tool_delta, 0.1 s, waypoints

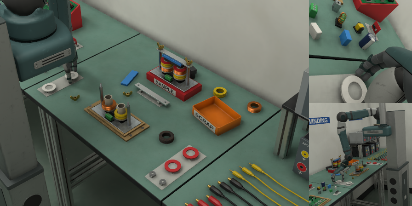R -345 1117 1586, 0 100 2, 3 -2 100, 61, tips 15 8 124, 24 85 125, 7 85 126. Base. Camera 1136, 0 62 78, 100 1 0

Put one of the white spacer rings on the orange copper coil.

R500500500500500500494t500506500i500495500m500495500 B500500500
